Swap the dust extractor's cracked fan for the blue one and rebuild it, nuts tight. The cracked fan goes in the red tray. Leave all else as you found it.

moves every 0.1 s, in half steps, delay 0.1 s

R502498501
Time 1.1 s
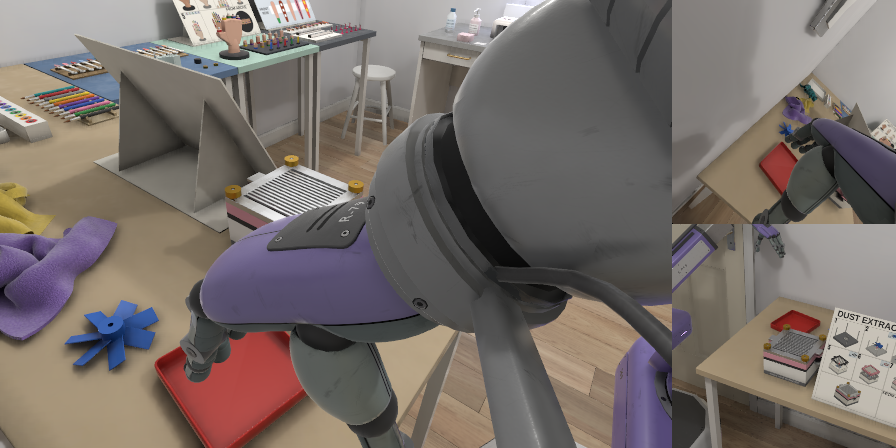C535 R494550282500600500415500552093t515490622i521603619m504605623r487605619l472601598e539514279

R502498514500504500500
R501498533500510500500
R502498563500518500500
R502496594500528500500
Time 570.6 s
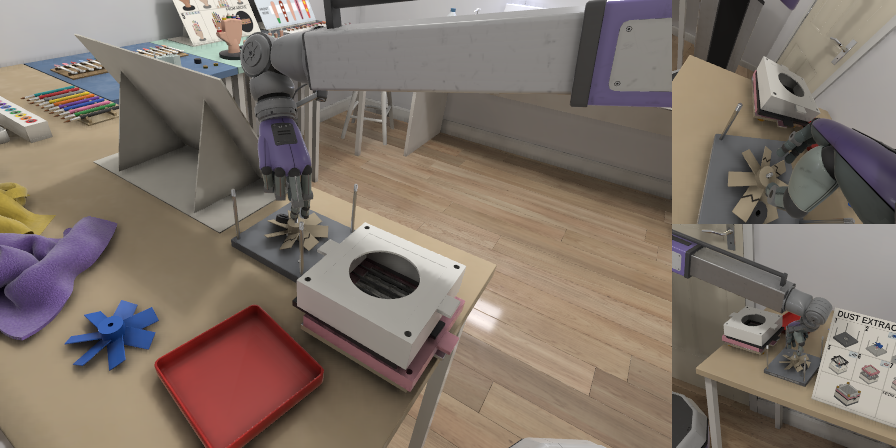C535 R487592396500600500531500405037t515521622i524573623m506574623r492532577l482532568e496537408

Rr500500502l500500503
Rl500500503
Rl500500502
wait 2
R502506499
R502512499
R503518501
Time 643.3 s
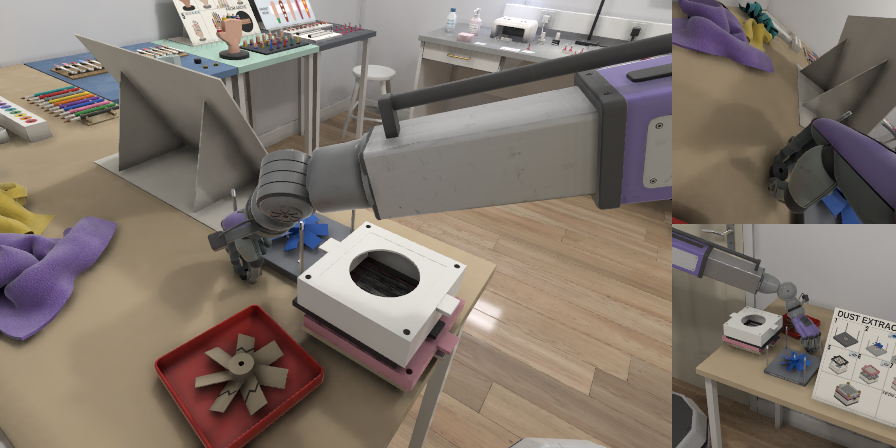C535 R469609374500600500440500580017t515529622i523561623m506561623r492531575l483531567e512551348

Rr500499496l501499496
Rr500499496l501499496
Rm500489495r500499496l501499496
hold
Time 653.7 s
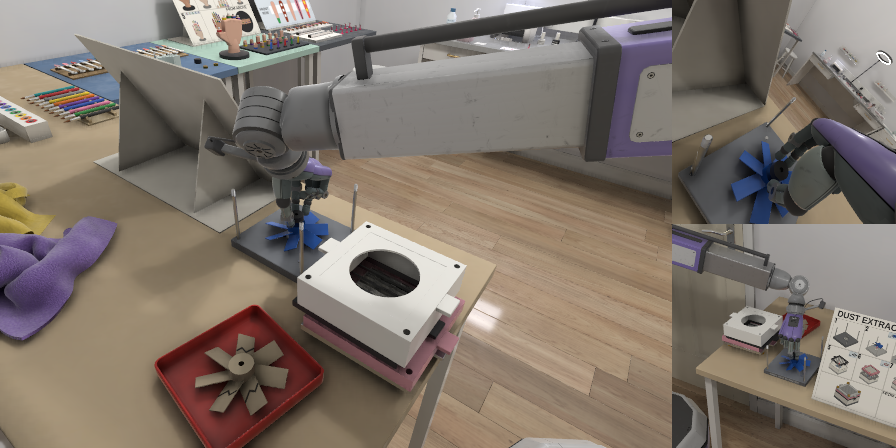C535 R487597396501600499525501597029t515525622i524568623m505568623r492528566l483531558e504541362

R504498500501390502500r499501506l500501509
R504496500499390503500r499503507l500501509
R503496501498394504500r500501503l500501502
R503498501499400505500r500501503l500501502
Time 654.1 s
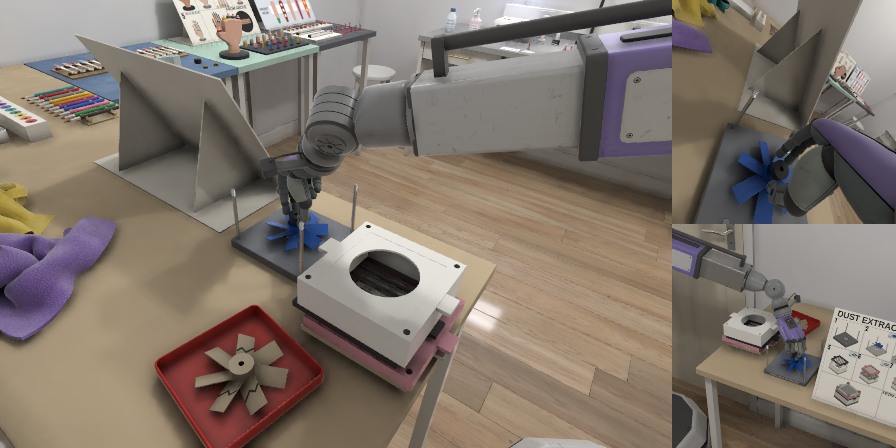C535 R487597396502600499447502585032t515524622i524571623m506571623r491530576l482532568e524540364

R504498502500408504500l500501502
R503496505499410503500l500500504
R502496503499410503500
R501498502497406502500
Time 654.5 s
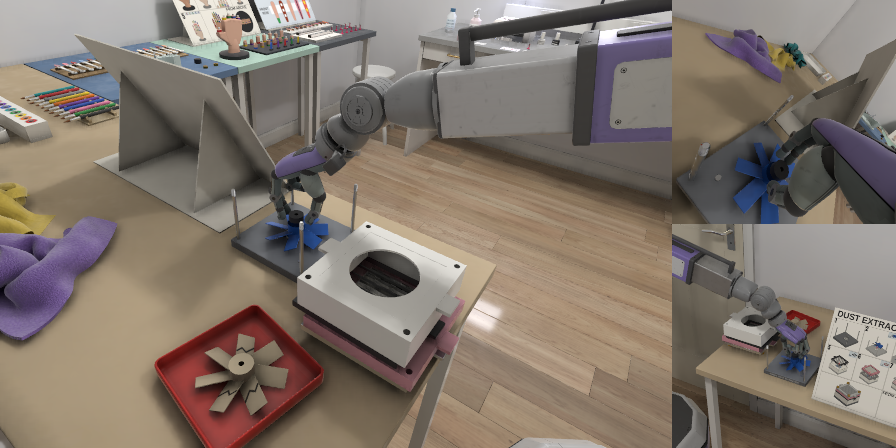C535 R487597396502600501405501532032t515524622i524571623m506571623r491531578l482532570e534540376

R501498502497400502500
R501496502497394502500
R501496502497392502500
R501496502496390500500
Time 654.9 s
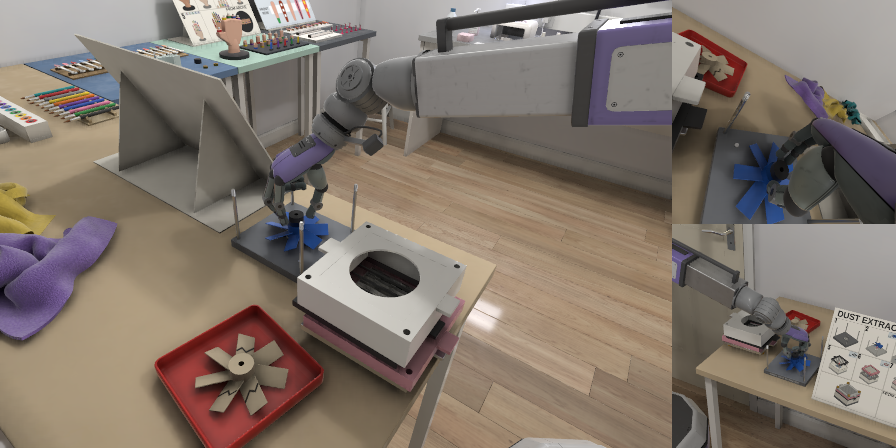C535 R487597396500600501409501459032t515524622i524571623m506571623r491531578l482532571e532540394

R501498502497392499500
R501498502497390499500
R501498502497392499500
R501498502498392497500
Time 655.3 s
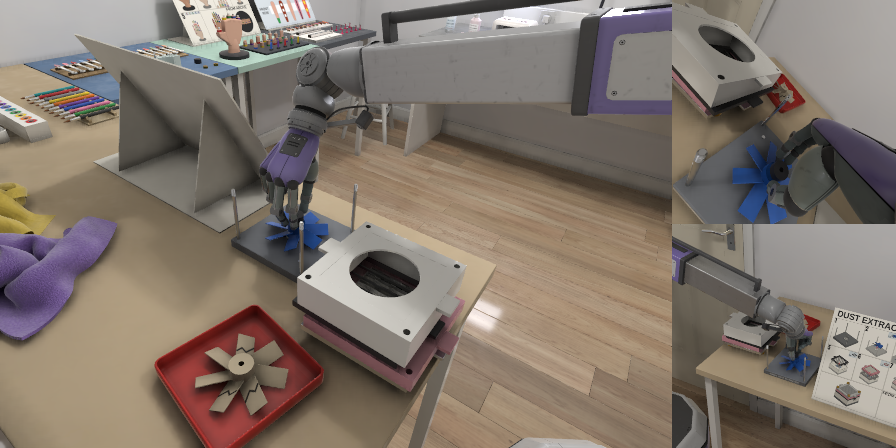C535 R487597396499600501474501403032t515524622i524571623m506571623r491531578l482532571e511541409

R500498500498390497500
R500498500498410497500
R502498499499452498500
hold
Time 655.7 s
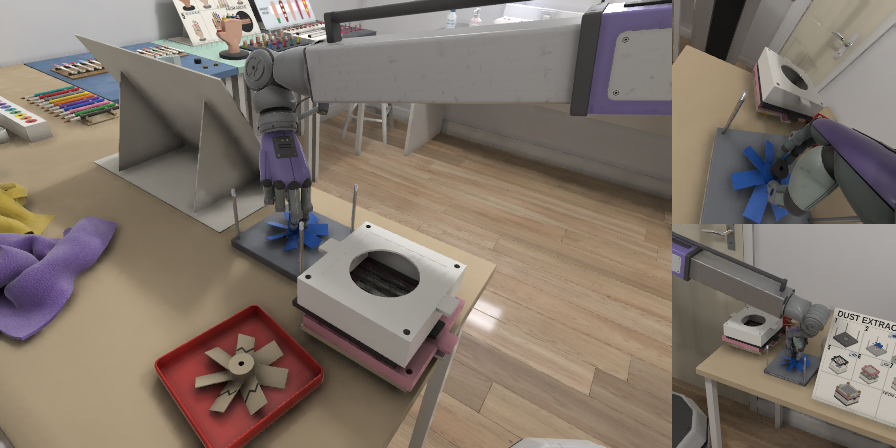C535 R487598396499600500533500406032t515524622i524571623m506571623r491531578l482532571e496542409

R503496501
hold
hold
Rt500501500i500501500m500498500
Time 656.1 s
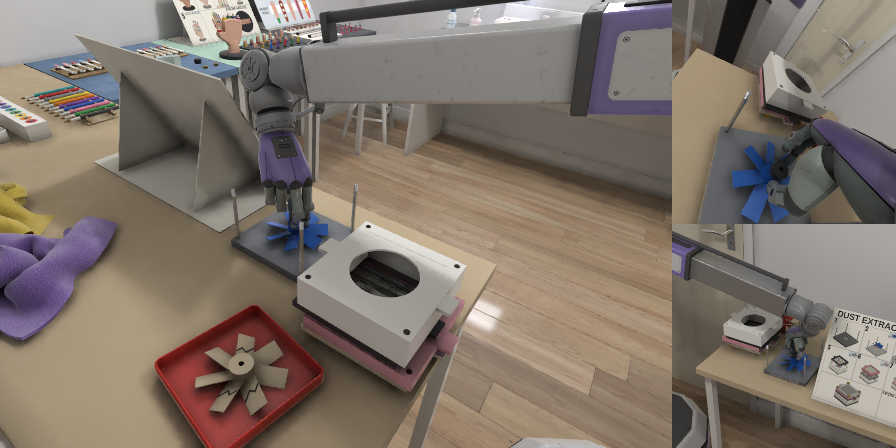C535 R487598396500600500535500406032t515524622i524571623m506571623r491531578l482532571e495542408

Rt500505500i500497500m500495500
Rm500495500
Rt500504500m500495500
Rt500504500i500497500m500495500
Rt500504500i500497500m500495500
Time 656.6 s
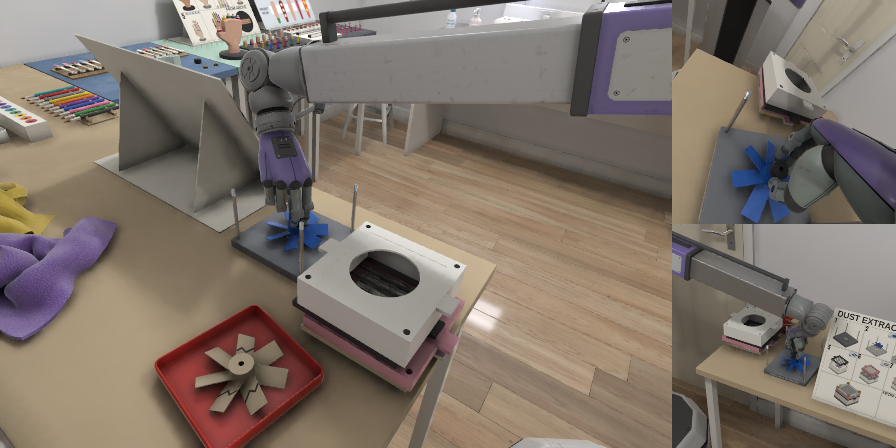C535 R487598396500600500535500406023t515529622i524568623m506566623r491531578l482532571e495542408

Rt500499500m500499499
Ri500497500m500500499
Ri500497500
Ri500496500
Rt500508498i499498499m500496499r500500499l500500499
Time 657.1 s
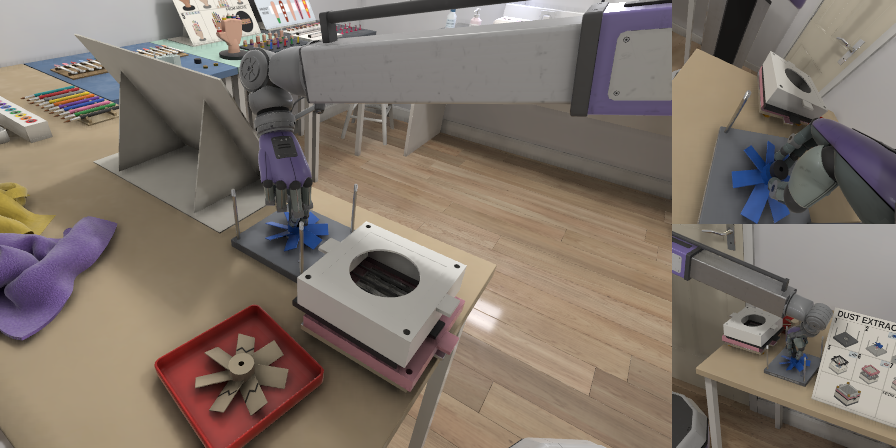C535 R487598396500600500535500406022t515528622i524565623m506564623r491531578l482532571e495542408

Rt501515495i499495498m500493497r500499496l501500497
R503498501500504500500t501516495i499494498m500492497l502499496
R502498499500540500500r500499496l502500496
R502498499500582500500t502513496r500499496l502500496
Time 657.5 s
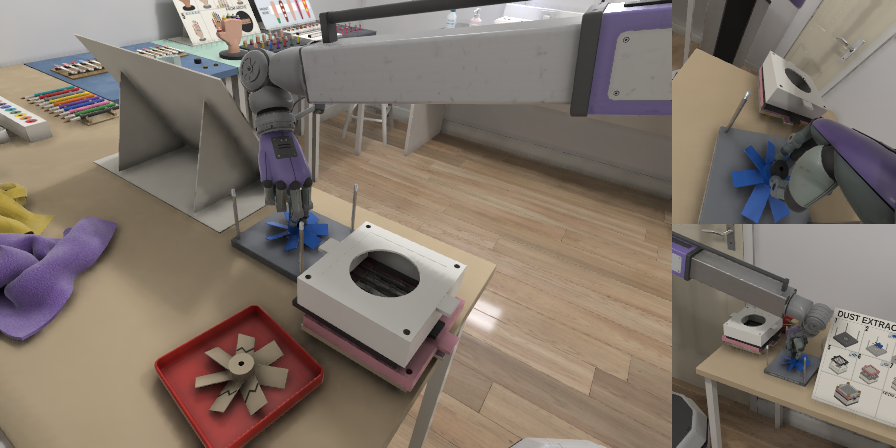C535 R487598396500600500530500405018t515531621i524564622m506563622r492530575l483531567e497542409

R504498500500604500500t502514495i498493498r500499496l501499496
R503498501501610502500t502516494i498492498m500492497r500499496l501499496
R502498499501610502500t503519493i498491498m500491496r500499496l501499496
R502498499499610503500m499490496r500499496l501500497
